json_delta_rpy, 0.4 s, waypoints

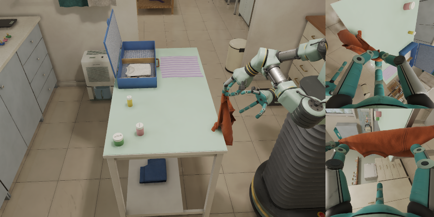R 464 -70 950, 90 41 -18, -34 39 -85, 142, tips 0 -82 146, 71 41 146, -71 41 147. L 613 -12 1102, 51 -18 -84, 86 22 47, 2, tips 0 6 147, 8 -6 148, -8 -9 148. Base. Camera 944 952 1855, -2 -75 -66, -100 4 -1

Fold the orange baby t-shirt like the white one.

{"right": {"position": {"x": -0.7, "y": 0.2, "z": 0.4}, "rotation": {"roll": 0.0, "pitch": -0.1, "yaw": 0.0}, "thumb": {"thumb_x": 0.0, "thumb_y": -0.3, "thumb_z": -0.1}, "index": {"index_x": 0.8, "index_y": 0.2, "index_z": -0.2}, "middle": {"middle_x": -0.8, "middle_y": 0.5, "middle_z": -0.7}}, "left": {"position": {"x": -1.3, "y": -0.2, "z": 12.6}, "rotation": {"roll": -0.3, "pitch": -0.4, "yaw": 0.0}, "grip": 0.34, "thumb": {"thumb_x": 0.0, "thumb_y": -33.0, "thumb_z": -24.7}, "index": {"index_x": -38.2, "index_y": 22.5, "index_z": -37.0}, "middle": {"middle_x": 38.3, "middle_y": 26.0, "middle_z": -38.8}}, "base": {"forward": -0.1, "left": 0.0, "turn_left": 0.0}}
